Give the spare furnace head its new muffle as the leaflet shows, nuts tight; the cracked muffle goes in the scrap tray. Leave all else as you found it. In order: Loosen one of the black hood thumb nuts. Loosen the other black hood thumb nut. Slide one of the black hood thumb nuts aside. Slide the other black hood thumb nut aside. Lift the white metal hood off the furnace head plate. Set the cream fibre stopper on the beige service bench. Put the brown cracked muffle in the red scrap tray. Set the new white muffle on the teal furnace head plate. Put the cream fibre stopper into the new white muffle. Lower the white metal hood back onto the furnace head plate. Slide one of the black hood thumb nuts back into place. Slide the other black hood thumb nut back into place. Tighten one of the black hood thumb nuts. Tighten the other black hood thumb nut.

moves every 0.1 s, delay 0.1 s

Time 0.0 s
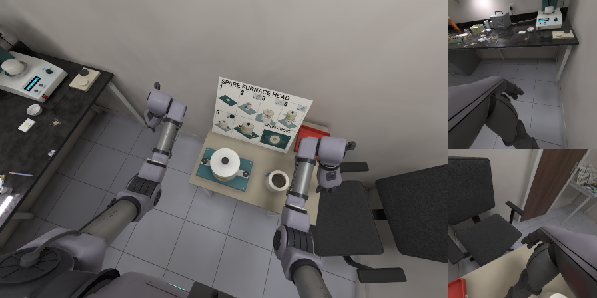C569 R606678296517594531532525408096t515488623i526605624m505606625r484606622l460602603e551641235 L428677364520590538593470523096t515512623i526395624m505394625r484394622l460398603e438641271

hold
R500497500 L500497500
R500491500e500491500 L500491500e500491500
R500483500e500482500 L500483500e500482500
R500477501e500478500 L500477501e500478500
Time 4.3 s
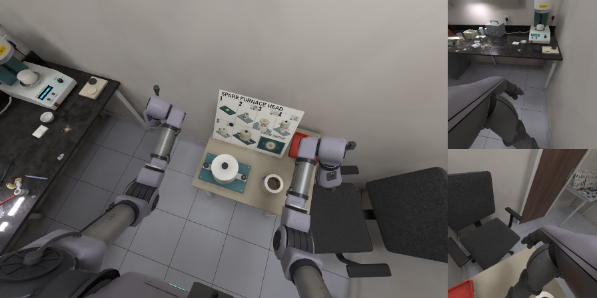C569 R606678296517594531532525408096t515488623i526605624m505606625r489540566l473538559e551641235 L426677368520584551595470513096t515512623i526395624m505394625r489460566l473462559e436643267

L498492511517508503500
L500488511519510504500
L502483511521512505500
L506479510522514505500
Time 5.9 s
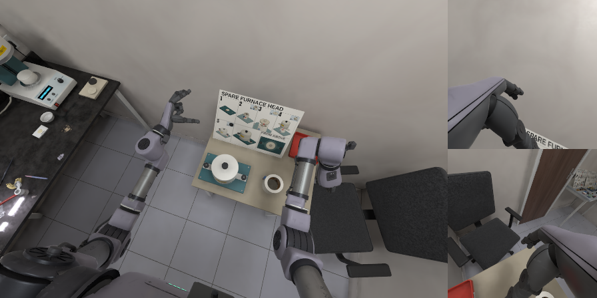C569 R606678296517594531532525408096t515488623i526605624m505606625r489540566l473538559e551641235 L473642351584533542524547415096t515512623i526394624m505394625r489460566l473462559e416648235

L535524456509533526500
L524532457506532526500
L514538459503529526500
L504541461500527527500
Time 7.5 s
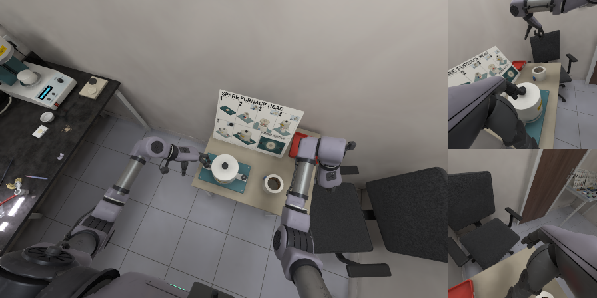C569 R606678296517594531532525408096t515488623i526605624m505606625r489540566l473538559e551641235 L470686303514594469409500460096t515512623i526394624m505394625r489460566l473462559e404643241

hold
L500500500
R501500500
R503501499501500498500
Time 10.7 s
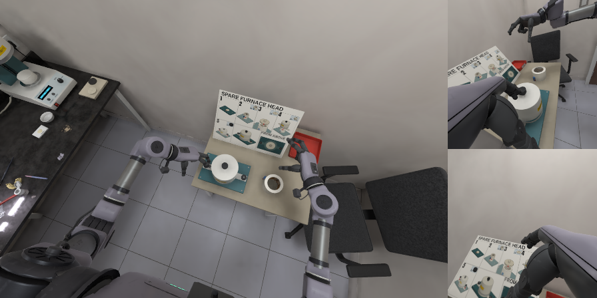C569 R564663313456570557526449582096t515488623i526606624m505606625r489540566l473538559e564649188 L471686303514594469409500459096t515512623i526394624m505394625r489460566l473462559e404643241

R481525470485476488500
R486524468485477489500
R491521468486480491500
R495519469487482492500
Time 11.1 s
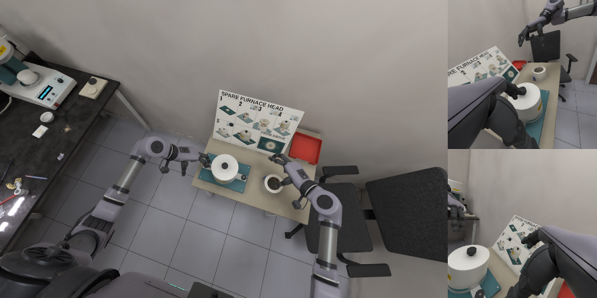C569 R554676298456587523485468593096t515488623i526606624m505606625r489540566l473538559e568648187 L471686303514594469409500459096t515512623i526394624m505394625r489460566l473462559e404643241

R498517470487484493500
R501513474489487494500
R501509478490489495500
R502507482492491496500
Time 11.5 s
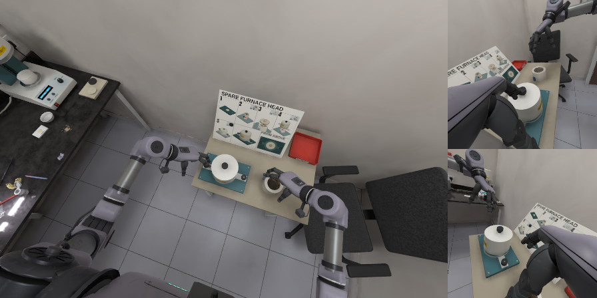C569 R553684282465594494459490590096t515488623i526606624m505606625r489540566l473538559e572647186 L471686303514594469409500459096t515512623i526394624m505394625r489460566l473462559e404643241

R502505486494493497500
R502504490495495498500
R501502495
R501500498499499499500
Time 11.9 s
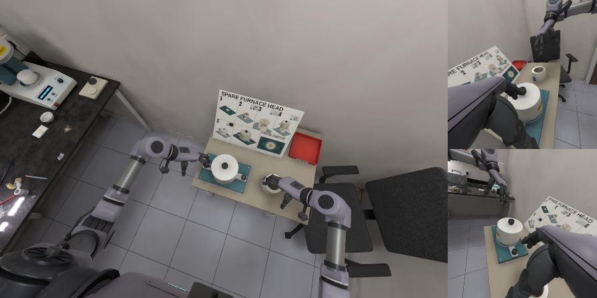C569 R554686276470594483450499587096t515488623i526606624m505606625r489540566l473538559e573647187 L470686303514594469409500459096t515512623i526394624m505394625r489460566l473462559e404643241

R500500500
hold
hold
B501501500
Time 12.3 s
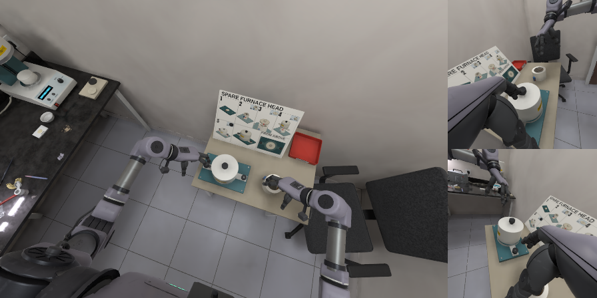C569 R554686276471594483450500586096t515488623i526606624m505606625r489540566l473538559e573647187 L470686303514594469409500459096t515512623i526394624m505394625r489460566l473462559e404643241

B506508500
B516519500
B524529500
B527532499
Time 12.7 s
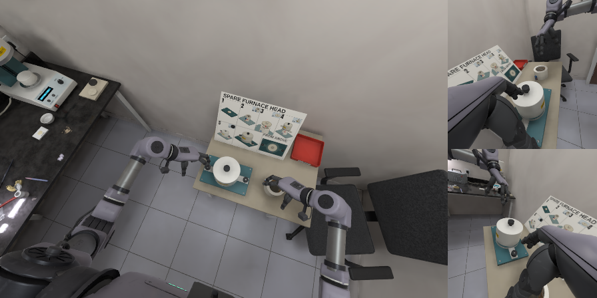C569 R555686276471594483450500586096t515488623i526606624m505606625r489540566l473538559e574647185 L471687303514594469409500459096t515512623i526394624m505394625r489460566l473462559e405643239

B523528499
B514517500
hold
R502500497
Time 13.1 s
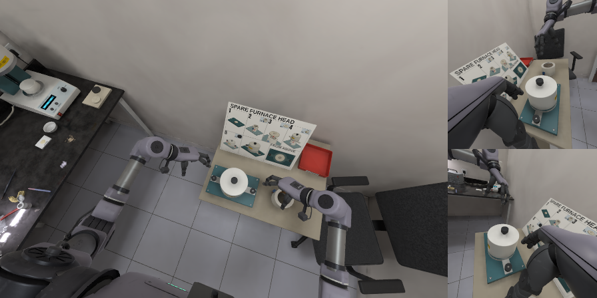C569 R554686276471594483450500586096t515488623i526606624m505606625r489540566l473538559e573647186 L470686303514594469409500459096t515512623i526394624m505394625r489460566l473462559e405643241

hold
hold
hold
hold
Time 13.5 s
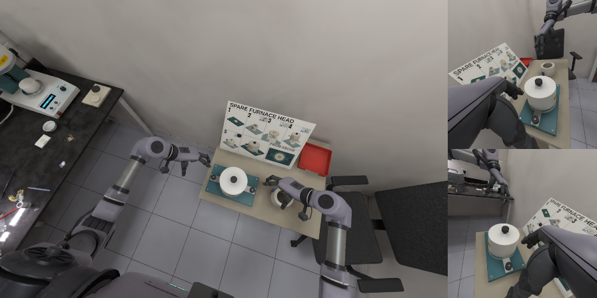C569 R554686276471594483450500586096t515488623i526606624m505606625r489540566l473538559e573647187 L470686303514594469409500459096t515512623i526394624m505394625r489460566l473462559e404643241

R498505502500503500500t500502501i500499501m500498500 L502505500500497500500t500498501i500501501m500502500
R494511504500507500500t500505501i500495501m500495500 L504511501500493500500t500495501i500505501m500505500
R490518506500510501500t500508501i499492501m500492500 L506518500499490500500t500492501i499508501m500509500
R488523508500513501500t500510501i499491500m500490500 L508522501499487500500t500490501i499509500m500510500
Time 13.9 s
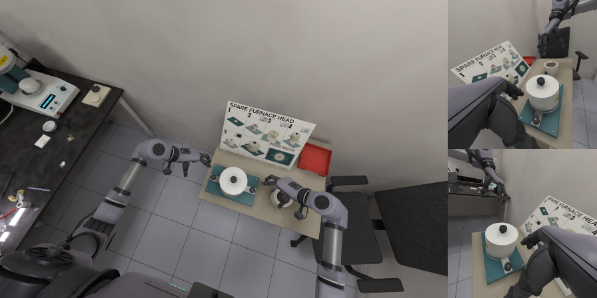C569 R553689277469594485456500590095t515491624i525600626m505603625r489540566l473538559e571647186 L472690303516594469412500453096t515509624i525400626m505397625r489460566l473462559e405644239

R487527510500516500500t500510500i499494499m500489500 L510525502500484499500t500490500i499506499m500511500
R487528510500517500500t500511500m500489500 L510527501500483500500t500489500m500511500
R487527509500515500500t500511500i500496499m500489500 L510527500501484500500t500489500i500504499m500511500
R489524508501514499500t500511500i499493499m500489500 L510525500501485500500t500489500i499507499m500511500
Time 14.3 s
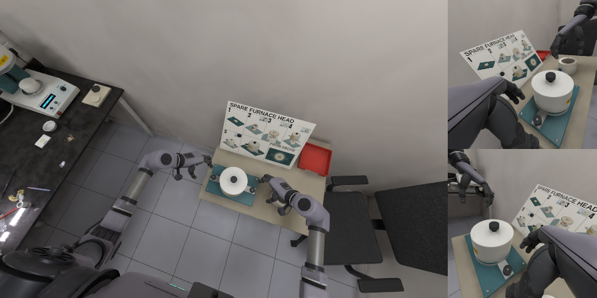C569 R548700281466594491475501597074t515502624i525592626m505591625r489540566l473538559e561650185 L476699304522593472423499436074t515498624i525408626m505409625r489460566l473462559e410646234

R491521506501512499500t500511500i499491500m500488500 L509522500501488501500t500489500i499509500m500511500
R493518504500509499500t500511500i499490500m500488500 L508518500501490501500t500489500i499510500m500511500
R495514504500508498500t500509500i499489500m500495500 L507515500501492501500t500491500i499511500m500505500
R495513503500507498500t500502500i499490500m500496500 L505514499501493502500t500498500i499510500m500505500
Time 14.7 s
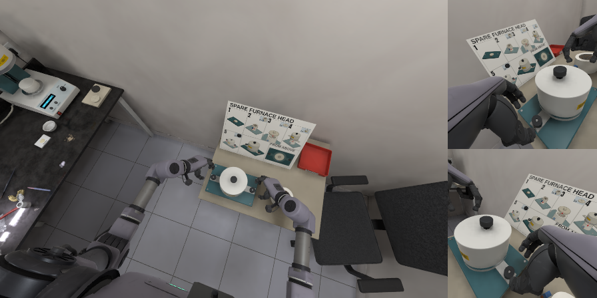C569 R544709284466594497493501600049t515516624i524583626m505577625r489540566l473538559e553651184 L480709304527594478437500422050t515484624i524417626m505423625r489460566l473462559e416648228

R495513503500507498500t500502500i500495500m500498500 L505513499501493501500t500498500i500505500
R495513503501507498500t500499500i500499500m500499500 L506512500502494501500t500501500i500501500m500501500
R495513502501506499500t501513498i500495499m500494498r500500498l500500499 L505512500502494501500t501487498i500505499m500506499r500500499l500500499
R496512502500505499500t500501500i500498500m500499500r500500499l500500501 L505512500501494501500t500499500i500502500m500501500r500501500l500500501
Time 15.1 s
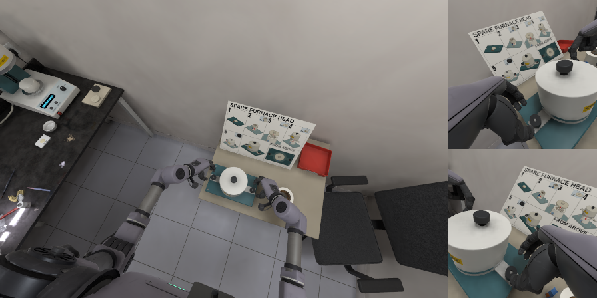C569 R541716286468595501505500600039t515520624i523574625m505573625r489540566l473538559e548651184 L483716304527595483446500416039t515480624i523426625m505427625r489460566l473462559e420649225

R497507502500504499500t500506499i500496499m500497499l500501500 L504508500500496501500t500495499i500504499m500503499r500501500l500499500
R499503501t499495501i500501500m500502501r500500501l500500501 L502503500500498501500t499505501i500499501m500498501r500500501l500500501
L500501500i500499500m500498500
hold
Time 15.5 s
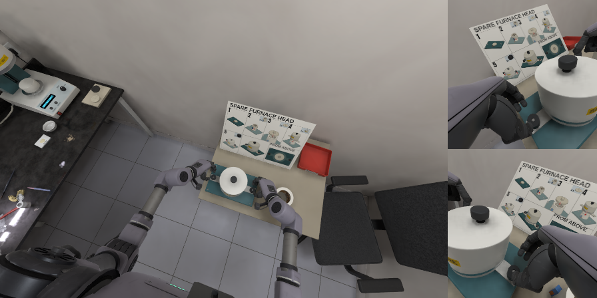C569 R540719287469595503509500600032t515524624i523571625m505571625r489540566l473538560e545651185 L484719304527595484451500413033t515477624i523429625m505429625r489460566l473462560e423650224

Lt500501500m500499500
hold
R500501501
R499503501500500498500 L503503499501501501500
R497507500500499496500 L505507498503502503500
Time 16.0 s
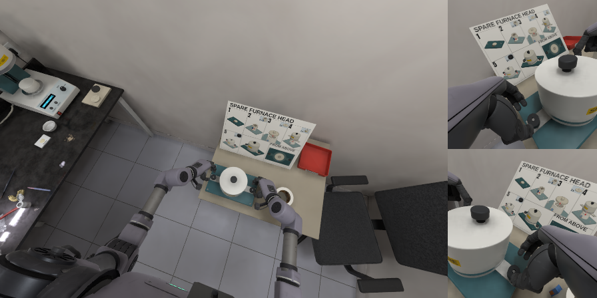C569 R540719287469595503509500600036t515521625i523572625m505572625r489540566l473538560e545651185 L484719304527595484451500413036t515479624i523428625m505428625r489460567l473462560e423650224

R496513499499499494500 L507513497503502504500
R496518499499499494500 L508517497503503505500
R498517501500499496500 L506517499
R500515501 L503516501501501501500
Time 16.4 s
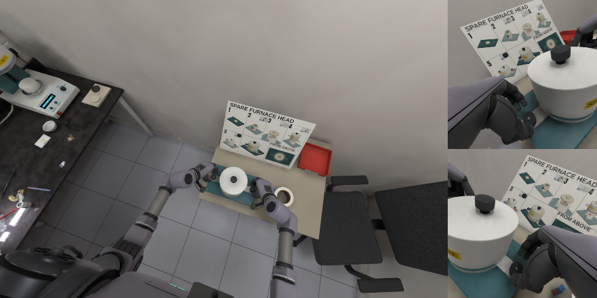C569 R539724287476597502508500600036t515521625i523572625m505572625r489540566l473538560e543651186 L486724303521597487448500415036t515479624i523428625m505428625r489460567l473462560e427651224

R502510507 L505510505
R505504513 L512504509
R511500514 L517501508
R515499510t500504499 L518500502
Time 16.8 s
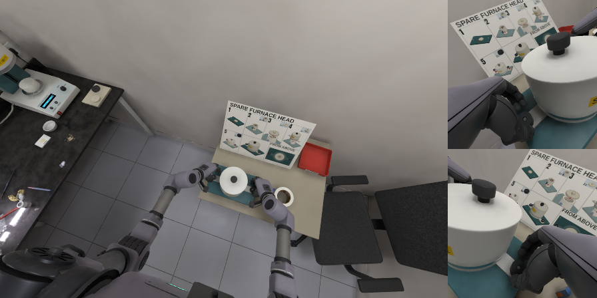C569 R540729289478597502507500600040t515517625i523572625m505572625r489540566l473538560e544651191 L489729305520597488447500415041t514483625i523428625m505428625r489460567l473462560e431651227

R511499491t500509499 L506499487t501492499
R500499473t500510498 L489499475t501491499
R483501473t500505499 L473501482t500496500
R474501490t500501500 L469500503t500500501
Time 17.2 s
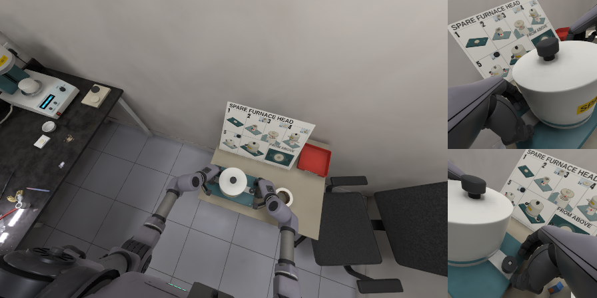C569 R543729285478597502507500600035t515522624i523572625m505572625r489540566l473538560e545651187 L491729300520597488447500415036t515478624i523428625m505428625r489460567l473462560e432651222

R472501498t500498501 L470500511t500501500
R477502496i499493500 L476501504m500507499
R492502510i500498500 L499502511t500501500i499507500m500502500
R507501527i500500501m500493499 L521502522i499509499
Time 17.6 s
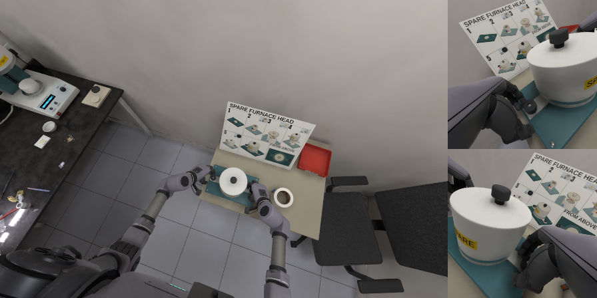C569 R534729283478598502508499600038t515522624i523572625m505578626r489540566l473538560e538651184 L480729302520597488447501415039t515478624i523421626m505428625r489460567l473462560e424650223

R519498522i500501500 L529499515i499507499m500499500
R521499505m500499500 L522498497i500501500
R521500501m500501500 L520500490i500498501
R522499507t495505499 L523500496t504494500
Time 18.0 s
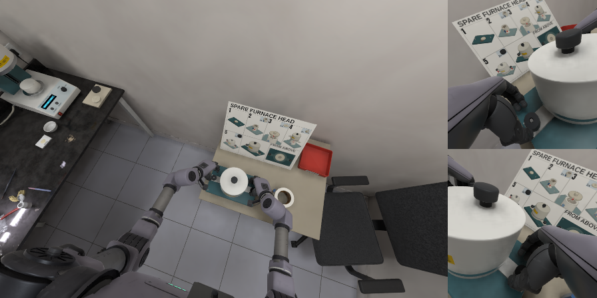C569 R538729290477597502508500600039t519517625i523572625m505571625r489540566l473538560e543651191 L488729307519597488447500415039t512483625i523430625m505428625r489460567l473462560e431651228

R513498493t495508499 L508498489501499500500t504493499i500499500
R499499474t497510499 L489499476t503491499
R483502474t500504499 L474502484t501497499
R474501493t501499500 L471501506t499501500
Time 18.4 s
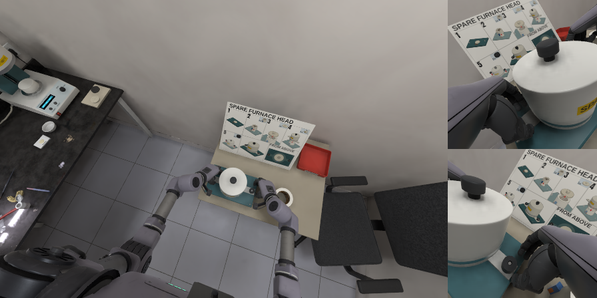C569 R543729285478597502507500600035t514522624i523572625m505572625r489540566l473538560e545651187 L491729300519597489447500415034t516477624i523428626m505428625r489460567l473462560e432651221

R472500499 L470499512
R477501494i499494499 L475501502m500505499
R493502509t501499500i500499500m500495499 L499502510m500501500
R508501527m500493499 L522501522i499508499
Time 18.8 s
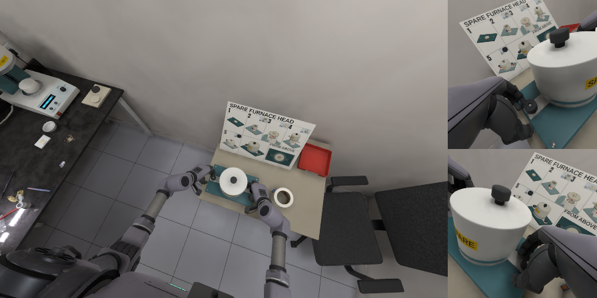C569 R534729283478598502508499600038t514522624i523572625m505578626r489540566l473538560e538651184 L480729302519597489447501415038t515478624i523422626m505428625r489460567l473462560e424650223

R518498523 L529499515m500499500
R520499505m500499500 L521499496i500501500
R521500500t496505500m500501500 L520501490i500499500
R523499506 L524500496t505495500
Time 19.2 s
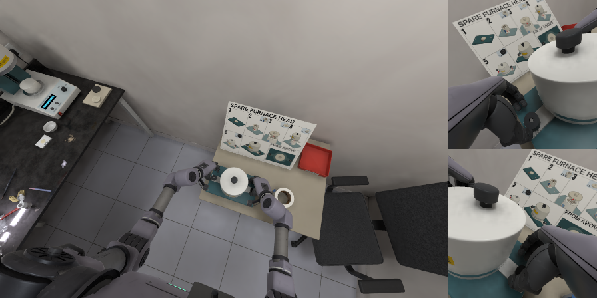C569 R538729290477597502508500600039t519517625i523572625m505571625r489540566l473538560e543651191 L488729307519598488447500415039t511482624i523429625m505428625r489460567l473462560e431651227

R514498493t495508499 L509498489t504493500
R499499474t497509499 L488498476t503492499
R482502474t500503499 L473502483t500498500
R474501492t501499500 L470501506t499501500
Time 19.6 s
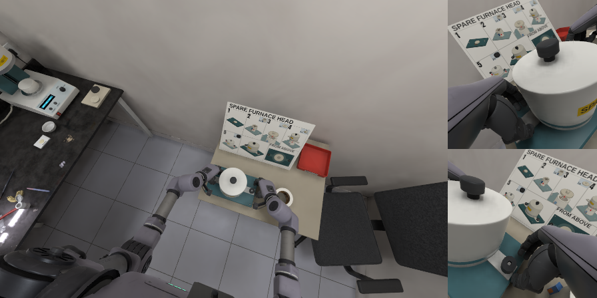C569 R543729286478597502507500600034t514523624i523572625m505572625r489540566l473538560e545651187 L491729300519597489447500415035t516477624i523428625m505428625r489460567l473462560e432651221

R472501499 L471500512m500506499
R477501495i499494499 L475500502m500505499
R492502508i500499499 L499501509m500501500
R507501526m500494499 L522502522i499508499
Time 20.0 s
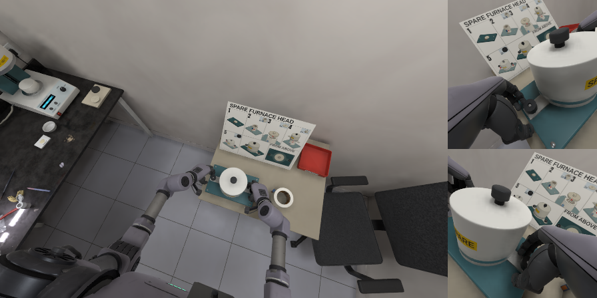C569 R534729283478598502508499600038t514522624i523572625m505577626r489540566l473538560e538651184 L480729302519597489447501415039t515478624i523421626m505428625r489460567l473462560e424650223

R519498523i500501500 L528500515i499506499
R520499505m500499500 L521499497i500501500
R521500501 L520500491
R523499507t496505499m500501500 L524499497t504495500i500498501
